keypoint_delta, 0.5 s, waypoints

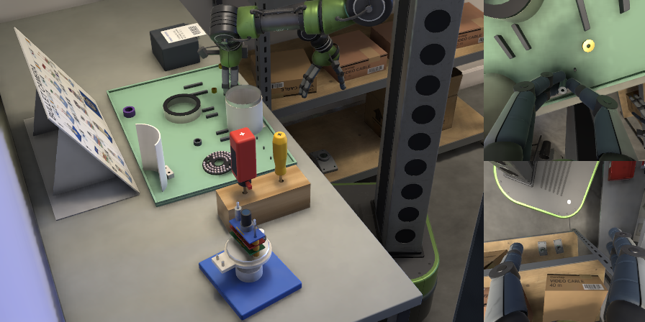R 210 1246 1882, -6 99 -15, -91 -12 -39, 126, tips 0 -75 146, 12 74 147, -12 74 147. L -68 1010 1532, -2 100 -5, 13 6 99, 3, tips 0 11 146, 12 -7 146, -12 -11 148. Base. Camera 1902, -3 63 77, 100 4 0

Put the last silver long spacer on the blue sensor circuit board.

Ri500500500m500500500 L490429468499500495507501503t500497499i500500500m500504499 B500500500
